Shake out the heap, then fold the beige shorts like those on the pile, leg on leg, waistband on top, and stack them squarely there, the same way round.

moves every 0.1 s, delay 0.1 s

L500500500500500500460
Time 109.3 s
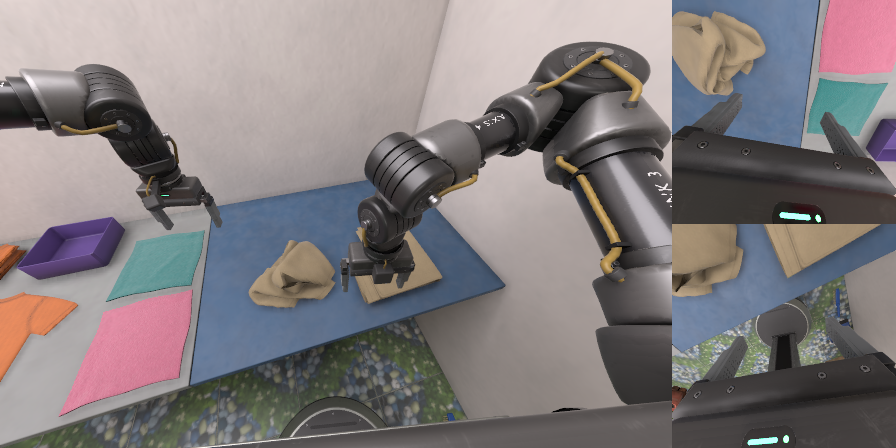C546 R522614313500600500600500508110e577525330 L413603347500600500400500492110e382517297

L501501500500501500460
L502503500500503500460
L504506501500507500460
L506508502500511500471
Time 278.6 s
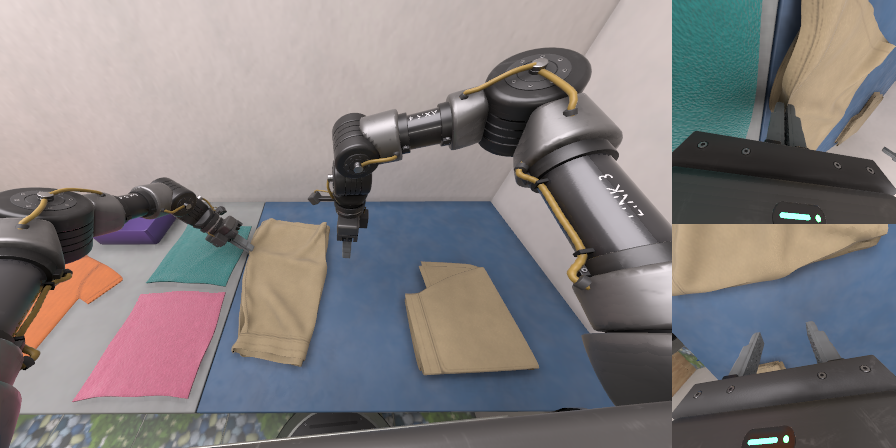C546 R510620345500600500509500600060e565527331 L431652367562579495579438500003e389565310

hold
hold
hold
hold
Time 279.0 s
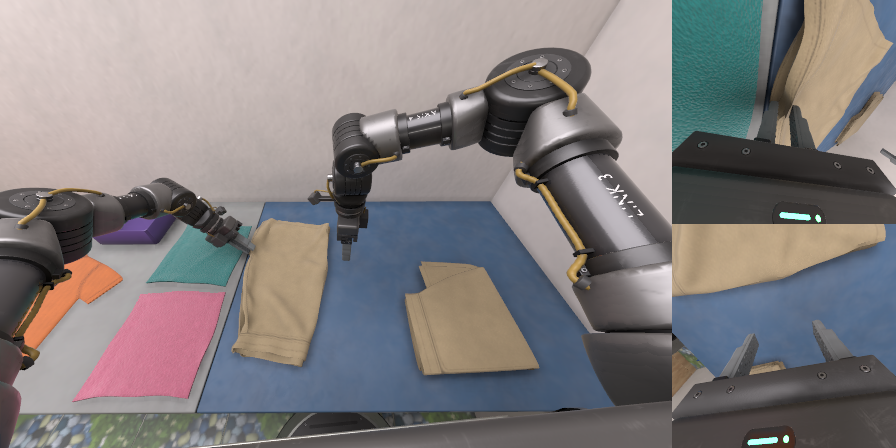C546 R510620346500600500509500600076e565527331 L431652367562579495579438500018e388565310

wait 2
L499498500
R499501500 L498496501
R497503500 L496493501
R495504501 L494491501
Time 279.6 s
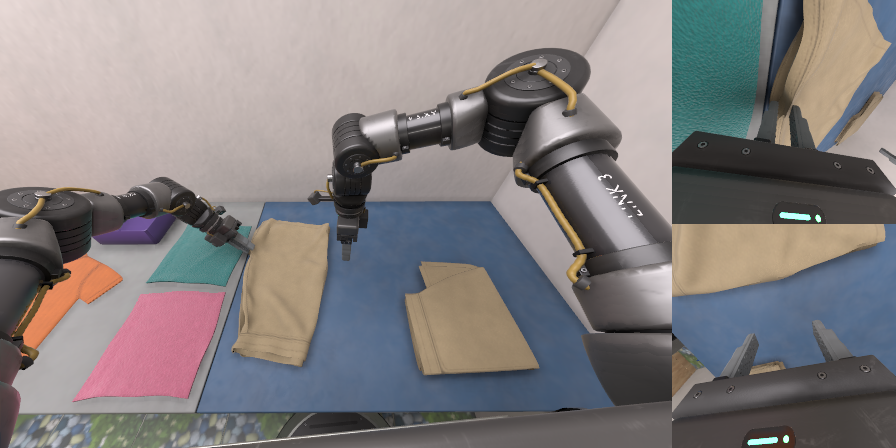C546 R509620346500600500509500600076e565527332 L430651367562579495579438500018e388564310

R493505501500501500500 L493489501
R492505502 L492488501
R492505502 L493488500
R493505502501501500500 L494488500500499500500
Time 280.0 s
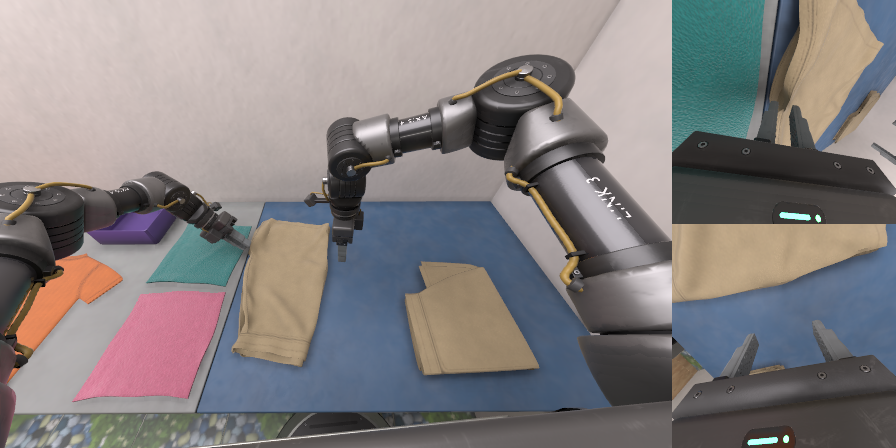C546 R506622346500600500510500599076e561529332 L427647367562579495579438500018e387561310

R493506501 L496489500498495502500
R493506501500501500500 L497491500497491504500
R493506501500501500500 L499493499496487506500
R493505501 L499493500495484507500
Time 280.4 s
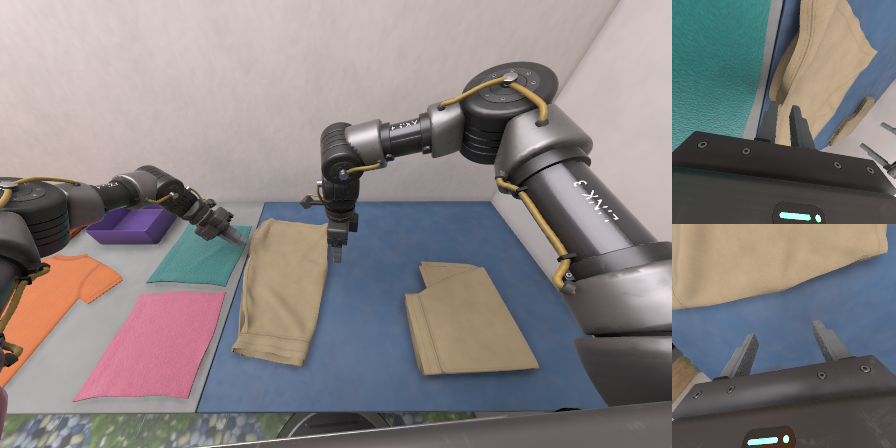C546 R504624347500600500511500599076e559531332 L426644367559580498580441507018e384559308

R493505501500501500500 L499493499495483507500
R493505501 L498493499495482508500
R494505502 L499494499495482508500
R494505501 L499494499494482508500e496490498
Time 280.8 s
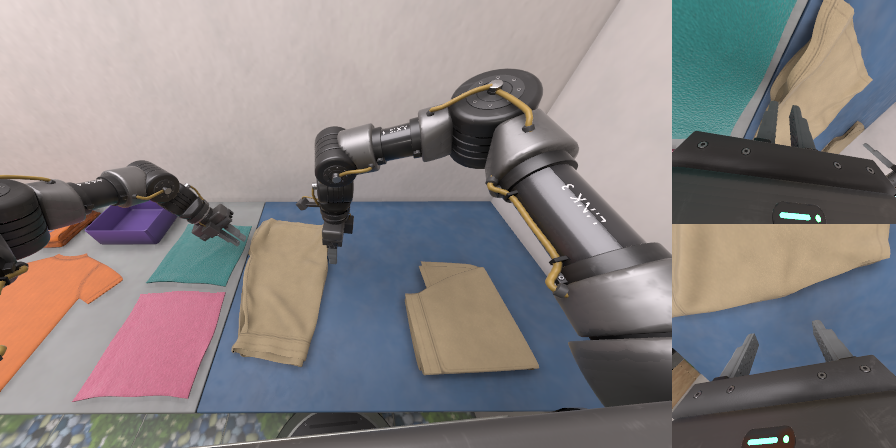C546 R501626347500600500512500599076e556533332 L425641367551586505581450530018e380556305

R494505501500501500500 L500494498494483507500
R494505501 L501494498494483507500
R494505501 L501495497495483507500
R494505501 L501495497495483508500
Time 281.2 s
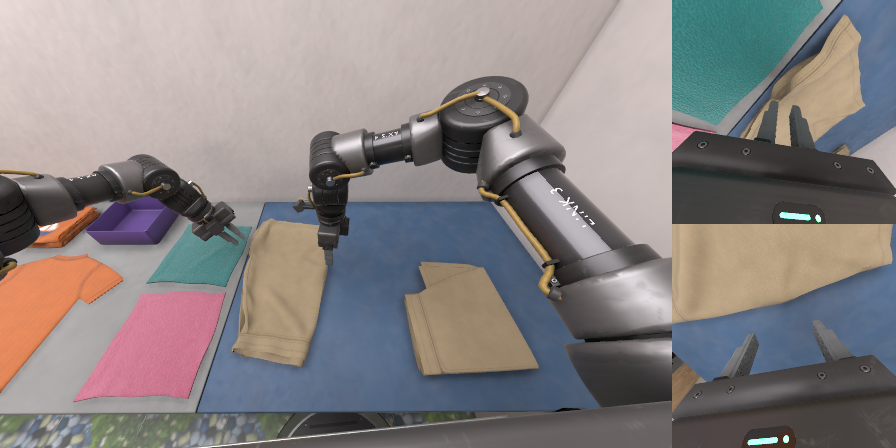C546 R499629348500600500513500599076e553535332 L425639366541591509576461552018e378553304

R494505501500501500500 L501495496495483508500
R494505501 L503494496494482508500
R495505501 L503495496494482507500
R494505501 L504496496494482507500
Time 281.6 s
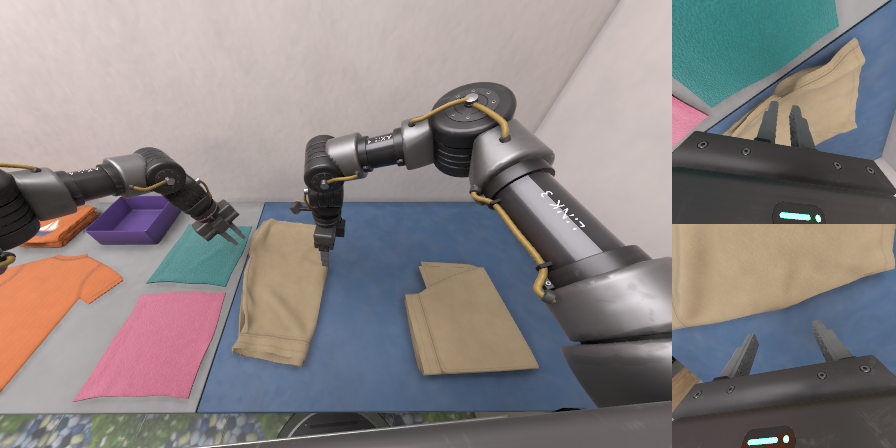C546 R496631348500600500514500599076e551536332 L426637365529595510565473571018e379551305

R494505501501501500500 L504497495495483508500
R494505501 L505497494495483508500
R495504501 L506497493494483508500
R496504501 L507497493494483507500
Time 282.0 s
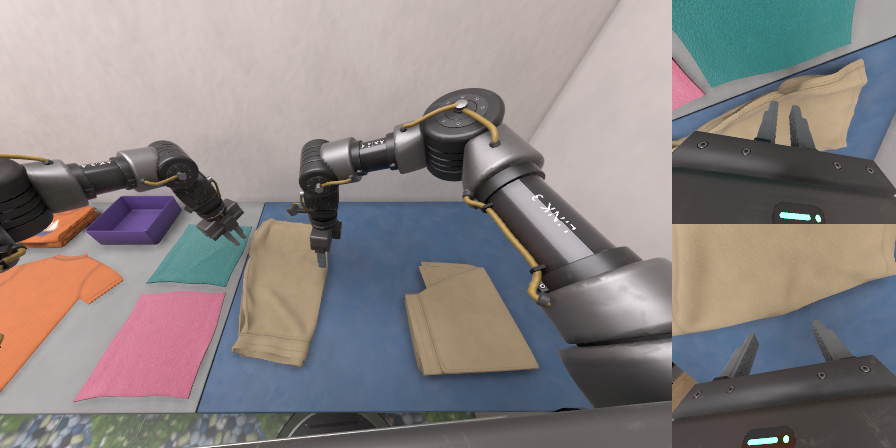C546 R494633349500600500515500599076e548538332 L427636363517598509548484586018e383549308

R495504500 L509497493494483508500e520493512
R495505500500501500500 L509498493495483508500e522489512
R495504500 L509499493495484507500e522486511
R497503501 L508499493496487505500
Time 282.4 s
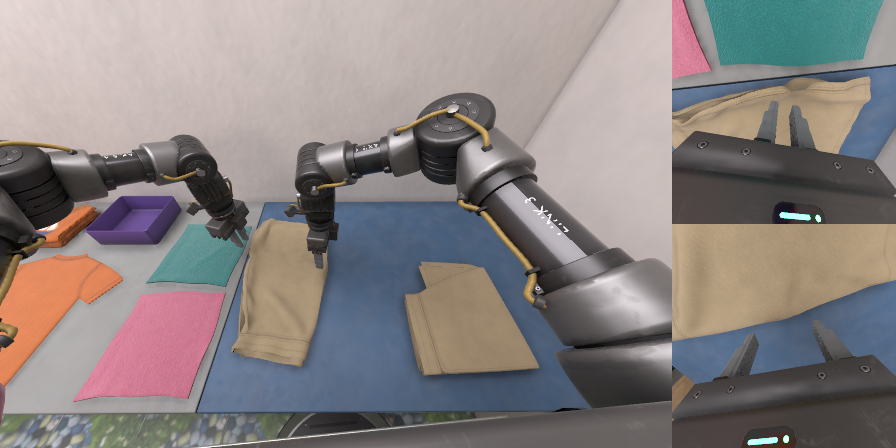C546 R492634349500600500516500599076e546540332 L431635360505600504528495596018e390547312

R498502500 L506499495497490504500
R498501500 L504500496498494503500e511496505
L502500498
L501499499499499500500
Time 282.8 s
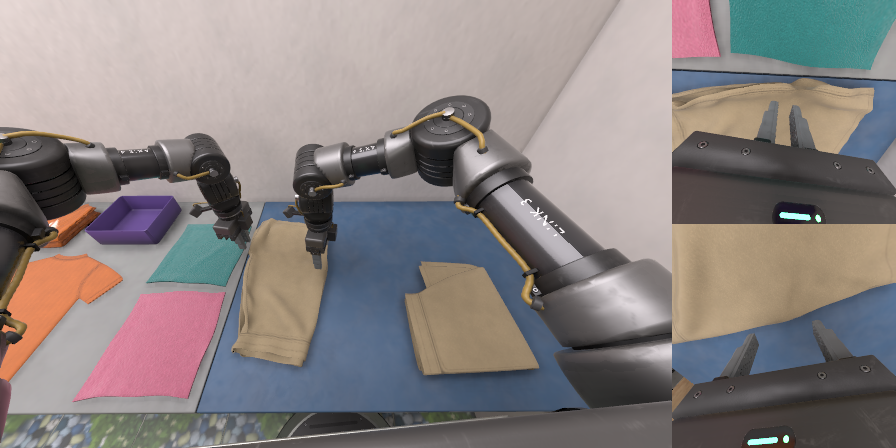C546 R491635349500600500516500599076e545540332 L433635358500600500516500599018e396544315

hold
L500500500
hold
R500501500 L501501500500500501540
R500503501 L502503500500500501540
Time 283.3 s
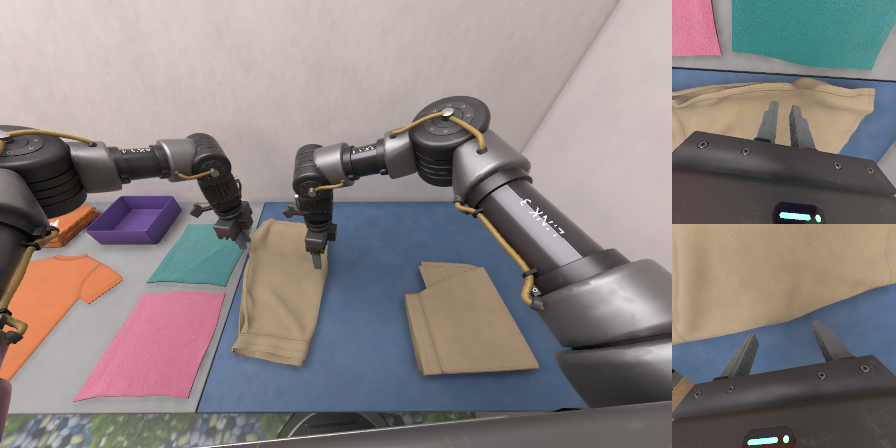C546 R491635349500600500516500599076e544541332 L433635358500600500516500599018e397544315

R499506501 L503506501500500500540
R497509502 L504509501500500500540
R496513502 L505513501500500500540
R496517503499500500500 L506517501501500500528
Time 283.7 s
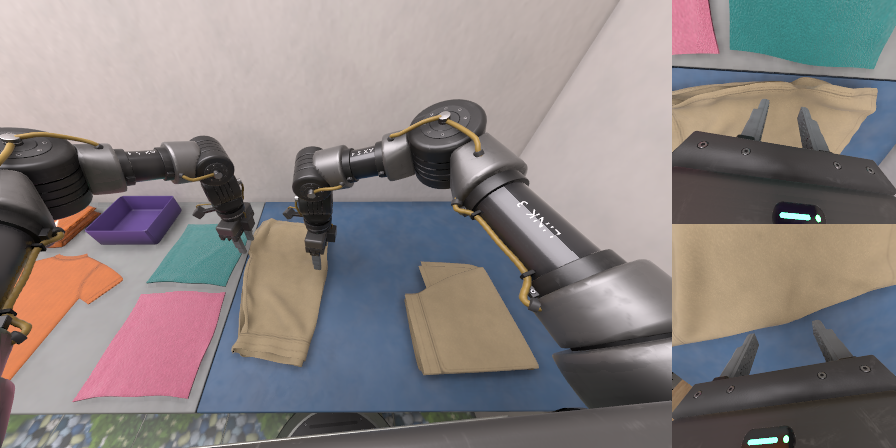C546 R491637349500600500516500599076e544542332 L434637359500600500516500599049e398545316

R498519503 L505519501
R498519502 L504519501
R499519500 L502519500
R499519500 L502519500
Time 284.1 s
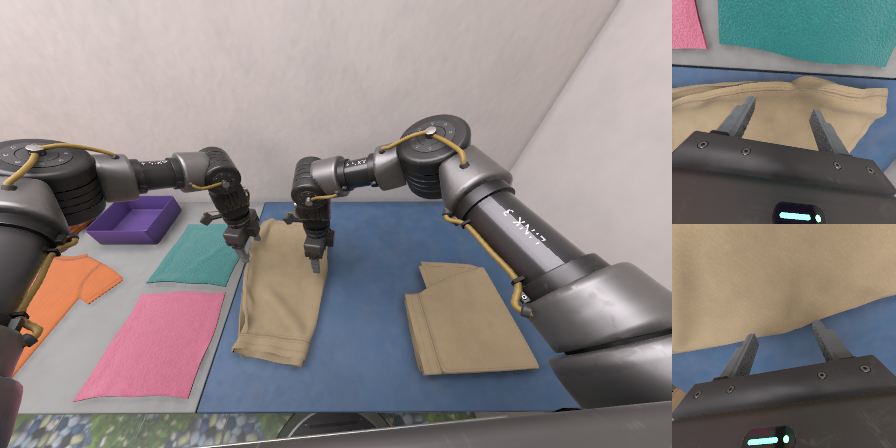C546 R490644350500600499516501599076e541547331 L436644359500600500516500599077e399550317

R500518500e497510501 L501518500
R500516500e497510500 L500517500
R500513500e497508500 L499513500
R500510499e498507500 L500509500
